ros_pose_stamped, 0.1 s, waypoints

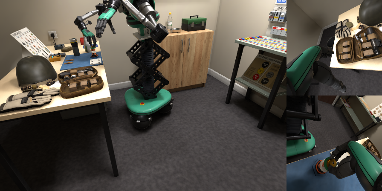R 458 -10 867, 0 -1 -100, -64 77 -1, 18, tips 15 30 124, 24 62 125, 6 64 125, -10 40 59, -21 40 54. L 346 478 1031, 0 1 -100, -85 -53 -1, 96, tips 15 12 123, 21 -106 124, 4 -106 125, -12 -107 122, -28 -104 102. Base. Camera 389 1541 1207, -19 -84 -51, -97 25 -5
right_pose: {position: {x: 0.4577, y: -0.0099, z: 0.8670}, orientation: {x: 0.342, y: -0.940, z: 0.004, w: 0.002}}
right_gripper: {position: 0.0183}
right_thumb: {thumb_x: 0.0148, thumb_y: 0.0297, thumb_z: 0.1241}
right_index: {index_x: 0.0237, index_y: 0.0621, index_z: 0.1250}
right_middle: {middle_x: 0.0061, middle_y: 0.0639, middle_z: 0.1251}
right_ring: {ring_x: -0.0098, ring_y: 0.0404, ring_z: 0.0593}
right_little: {little_x: -0.0213, little_y: 0.0398, little_z: 0.0537}
left_pose: {position: {x: 0.3461, y: 0.4782, z: 1.0313}, orientation: {x: -0.874, y: 0.485, z: 0.001, w: 0.004}}
left_gripper: {position: 0.0960}
left_thumb: {thumb_x: 0.0151, thumb_y: 0.0120, thumb_z: 0.1231}
left_index: {index_x: 0.0211, index_y: -0.1057, index_z: 0.1242}
left_middle: {middle_x: 0.0040, middle_y: -0.1062, middle_z: 0.1253}
left_ring: {ring_x: -0.0125, ring_y: -0.1069, ring_z: 0.1215}
left_little: {little_x: -0.0281, little_y: -0.1044, little_z: 0.1022}
base: {forward: 0.0000, left: 0.0000, turn_left: 0.000}

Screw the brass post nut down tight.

right_pose: {position: {x: 0.4555, y: -0.0103, z: 0.8677}, orientation: {x: 0.034, y: -0.999, z: -0.002, w: -0.001}}
right_gripper: {position: 0.0043}
right_thumb: {thumb_x: 0.0168, thumb_y: 0.0410, thumb_z: 0.1211}
right_index: {index_x: 0.0228, index_y: 0.0571, index_z: 0.1235}
right_middle: {middle_x: 0.0060, middle_y: 0.0571, middle_z: 0.1224}
right_ring: {ring_x: -0.0099, ring_y: 0.0410, ring_z: 0.0575}
right_little: {little_x: -0.0212, little_y: 0.0408, little_z: 0.0521}
left_pose: {position: {x: 0.3460, y: 0.4780, z: 1.0317}, orientation: {x: -0.872, y: 0.489, z: 0.001, w: 0.006}}
base: {forward: 0.0001, left: 0.0000, turn_left: 0.000}
